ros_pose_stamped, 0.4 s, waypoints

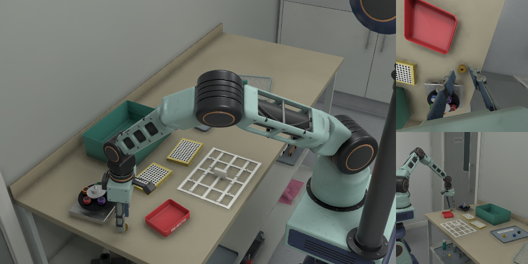R 558 223 51, 15 -2 -99, -43 90 -8, 42. Base. Camera -130 913 1035, 43 -69 -59, -86 -51 -3
pose: {position: {x: 0.5584, y: 0.2233, z: 0.0515}, orientation: {x: -0.223, y: 0.972, z: -0.026, w: 0.070}}
gripper: {position: 0.0419}
base: {forward: 0.0000, left: 0.0000, turn_left: 0.000}

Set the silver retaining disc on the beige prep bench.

pose: {position: {x: 0.5604, y: 0.2231, z: 0.0941}, orientation: {x: 0.091, y: 0.987, z: 0.048, w: 0.120}}
base: {forward: -0.0001, left: 0.0001, turn_left: 0.000}
